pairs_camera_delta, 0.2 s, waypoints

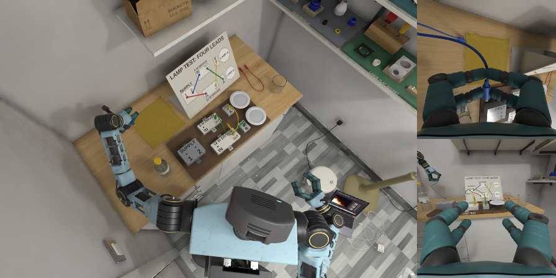R 430 188 1112, -56 -80 18, 82 -53 22, 60, tips 19 -38 131, 19 38 131, -19 38 131, -19 -37 131. L -372 -93 1140, 8 -14 99, 67 -72 -16, 0, tips 19 5 108, 19 -6 108, -19 -11 109, -19 11 109. Base. Camera 1260, 0 -35 -94

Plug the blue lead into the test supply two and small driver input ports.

R: position x=+0 y=+0 z=+0 grip=+1 thumb thumb_x=+0 thumb_y=+0 thumb_z=+0 index index_x=+0 index_y=+0 index_z=+0 middle middle_x=+0 middle_y=+0 middle_z=+0 ring ring_x=+0 ring_y=+0 ring_z=+0 | L: position x=+36 y=-27 z=-50 rotation rx=+11.5 ry=+1.1 rz=+20.7 thumb thumb_x=+0 thumb_y=-3 thumb_z=-2 index index_x=+0 index_y=+6 index_z=-5 middle middle_x=+0 middle_y=+9 middle_z=-5 ring ring_x=+0 ring_y=-8 ring_z=-5 | base forward=+0 left=+0 turn_left=+0.0
